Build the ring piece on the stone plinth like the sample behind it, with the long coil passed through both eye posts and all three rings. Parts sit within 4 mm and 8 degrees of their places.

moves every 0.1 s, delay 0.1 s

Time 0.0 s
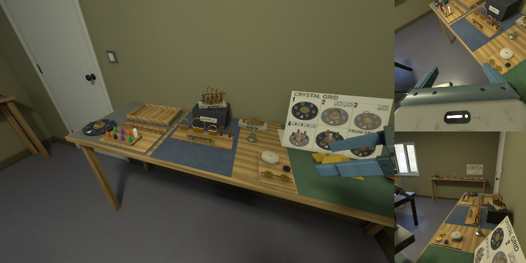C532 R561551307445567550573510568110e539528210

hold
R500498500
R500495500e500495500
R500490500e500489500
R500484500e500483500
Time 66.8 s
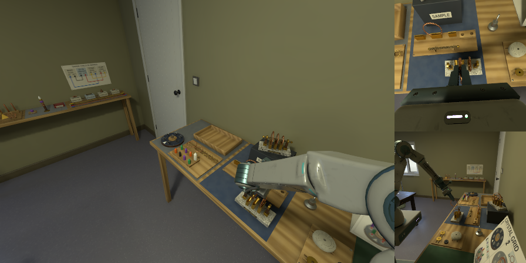C532 R562638354544579542568501427006e557533267

R500500500500501500500
hold
hold
hold
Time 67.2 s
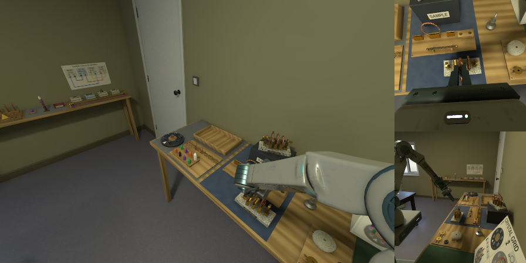C532 R562638354545580541567501426006e557533267

hold
R504503504
R509507508
R514512511
R515515512
R512517510
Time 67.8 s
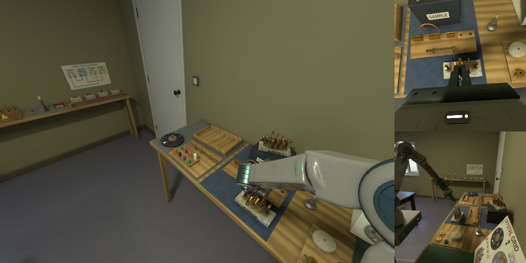C532 R565641356545580541567501426006e558534270

R507519506
R502519502
R501517500
R500514500
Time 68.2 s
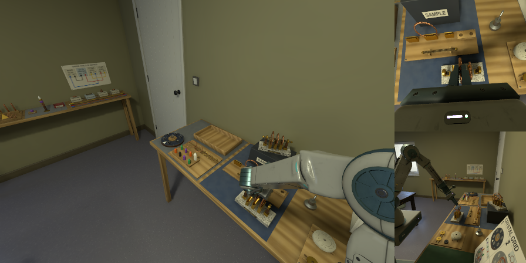C532 R569649359545579541567501426006e561538277

R500512500
R500511500
R500510500
R500506500
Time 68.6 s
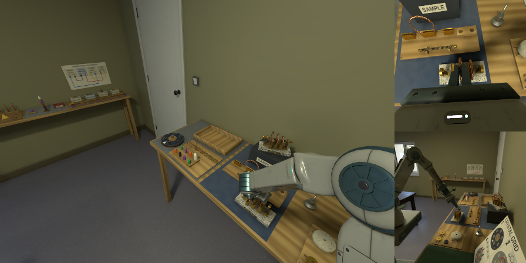C532 R569654359545580541567501426006e561540281

hold
hold
R500500500500500500510
R500500500500500500509
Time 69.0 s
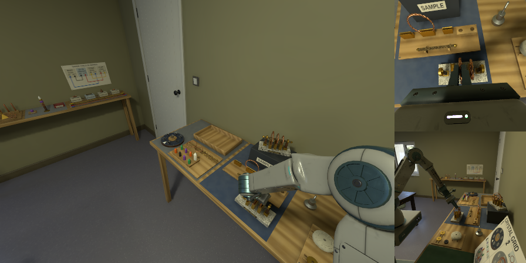C532 R569656359545579541567501426006e561541282

hold
hold
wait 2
R498493497
R495484495
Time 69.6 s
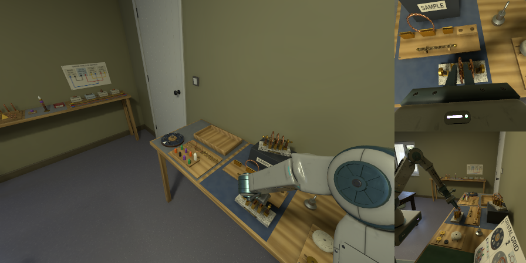C532 R569656359545579541567501426015e561541282

R493471496500498500500
R494463500500495500505
R502465512501489499500
R510473524501484499507
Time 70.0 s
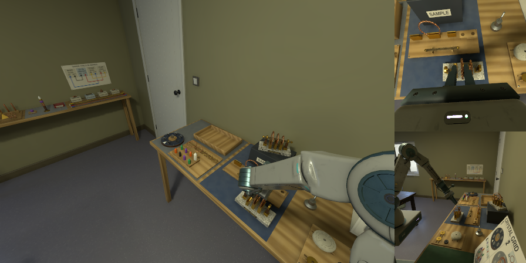C532 R566644359543579544570501429020e559536274

R515480532501481499500
R516484533501480499503
R514488530501480499500
R513492528501480500500
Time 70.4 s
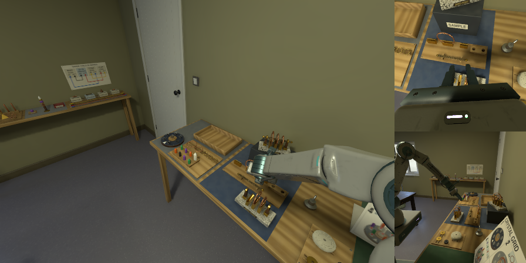C532 R572636371531578555587501450026e563535270

R512496527501480500500
R511500525501480500500
R510504523501480499500
R509506522502480499503
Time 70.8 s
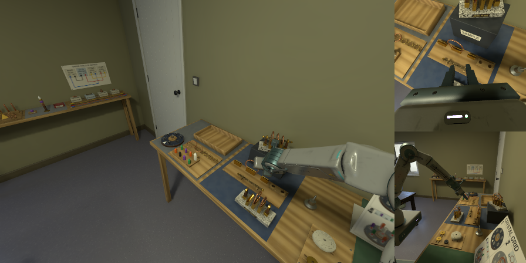C532 R576634382514577562597501476026e573538272

R509507521502480500500
R508508520501480500500
R508509519501480500500
R507510519502480500500
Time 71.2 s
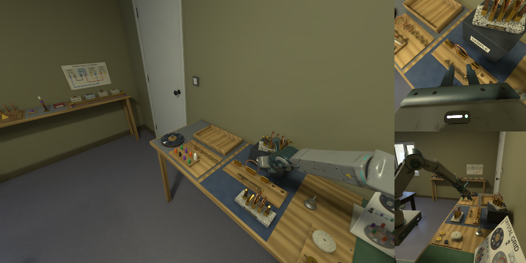C532 R580637391497576565600501504029e592549276

R507511519502480500500
R507511518501480501500
R507512517501480501500
R507513516501480500500
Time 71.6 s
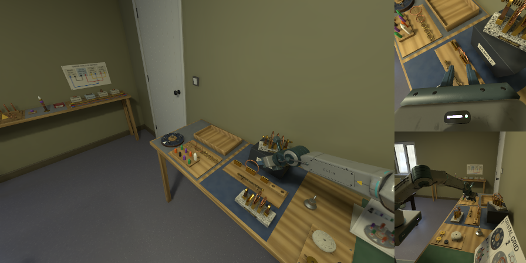C532 R583641398478575563595502531029e614570278

R506513516502480500500
R505513516502480501500
R505512515501481501500
R505511513501484500500
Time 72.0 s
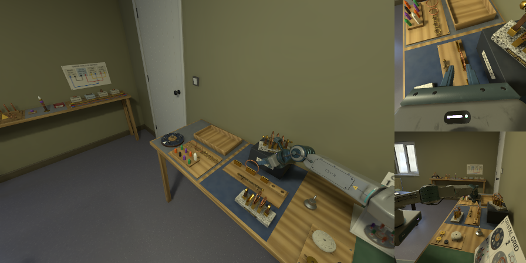C532 R586646405460573556583502556029e623593284

R503508509501488500500
R502506505501492500500
R501502503500496500500
hold
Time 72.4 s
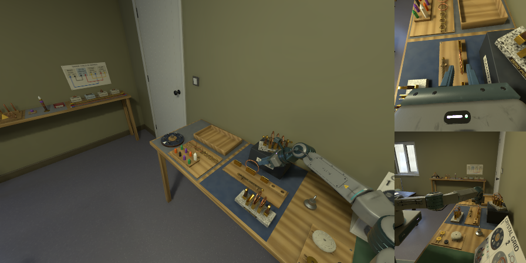C532 R587650408452572550573501568029e622605290

R500500500500500500500
hold
hold
hold
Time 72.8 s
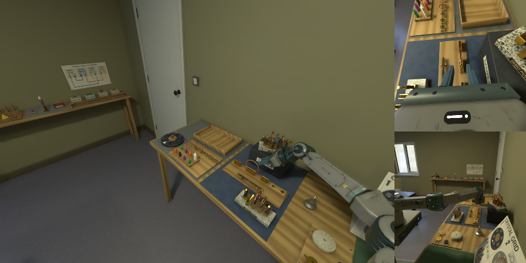C532 R587650408452572549573502569029e622606291

hold
R497506503500500500496
R493513507500500500493
R490517511
R490516511
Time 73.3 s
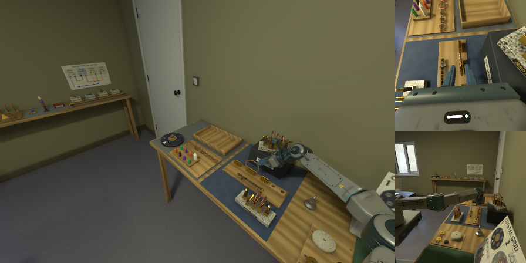C532 R585653410452572549573502569022e621607292

R492513509
R494510507
R496505504
hold
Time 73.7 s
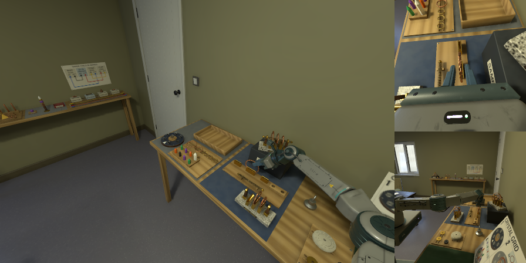C532 R582658414452572549573502569022e618611296

hold
R500500499500500500478
hold
hold
hold
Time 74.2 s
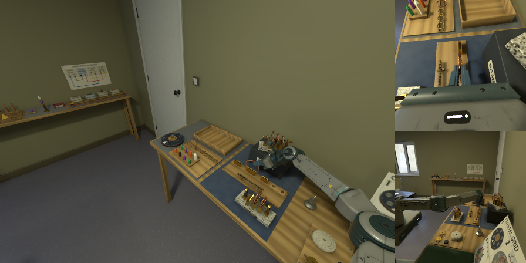C532 R582659414452572549573502569006e617611297

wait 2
R500491500
R500482500
R499469499500502500500
R498463496500504500500
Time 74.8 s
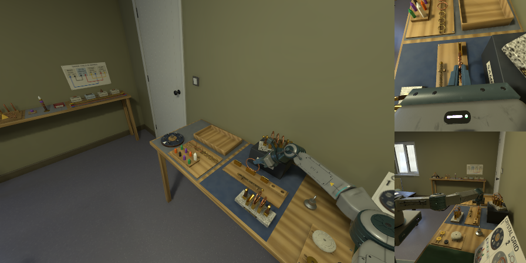C532 R582654414452573549573502569006e617609296

R495462489500509500500
R492467483500515500500
R489474479499518499500
R488479477499519499500
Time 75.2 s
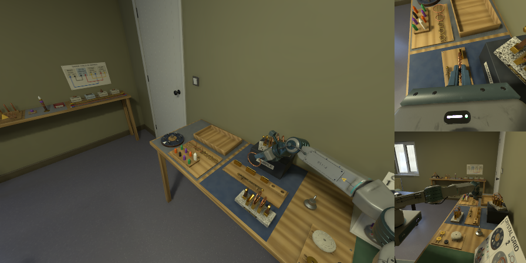C532 R579639409461573556583501556006e619596290

R489482477499520499500
R490483476499520500500
R489484476498520500500
R488487476498520500500
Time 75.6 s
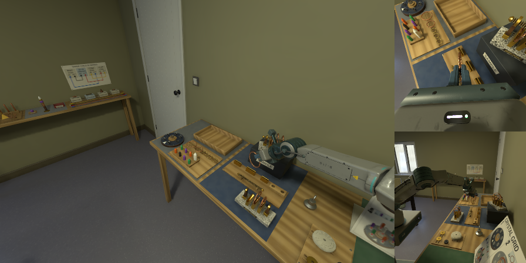C532 R575632399478574564595501531006e614572280

R488489476499520500500
R489492476499520500500e442449487
R490495476498520500500e440457489
R489497476498520500500e443466490
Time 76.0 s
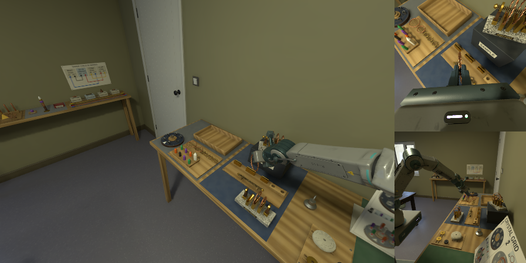C532 R570629390497575566600501504006e595549274

R489499475499521500500e450474490
R489500475499521500500e457481491
R489503475499520501500
R489505475499520501500
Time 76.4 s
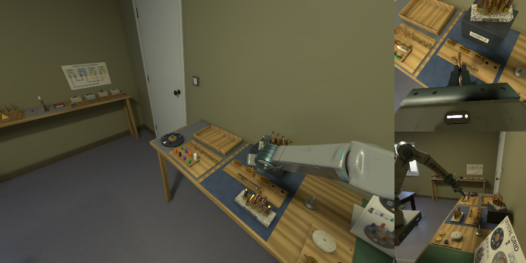C532 R566628379515577562597501475006e574537270

R489507475498520501500
R488508475498520501500
R488510474499520501500
R488510474499520500500
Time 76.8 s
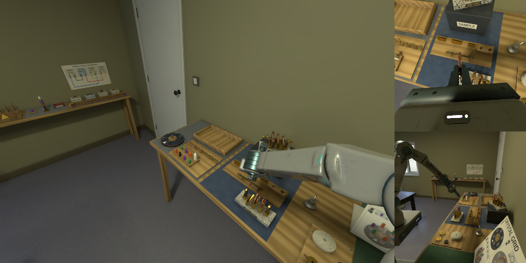C532 R561632369531578554586501449006e564534268

R488510476499519500500
R489510479499517501500
R493508484499512501500
R495505489499508501500
